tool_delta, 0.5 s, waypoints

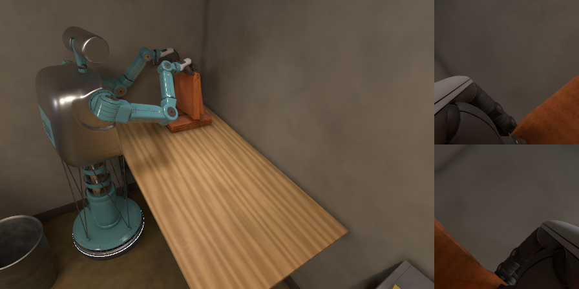R -93 559 1502, 54 69 49, 51 -73 46, 2, tips 11 32 124, 21 47 125, 4 52 128. L -210 560 1672, 60 69 41, -57 73 -39, 1, tips 19 -34 125, 22 -51 126, 5 -48 126. Base. Camera 1788, 6 59 80, 100 -10 0

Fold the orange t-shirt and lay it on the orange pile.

R504500500500500500498t509540481i496475486m502484490 L496501500500500500499t501460480i496528485m500514491 B500497503
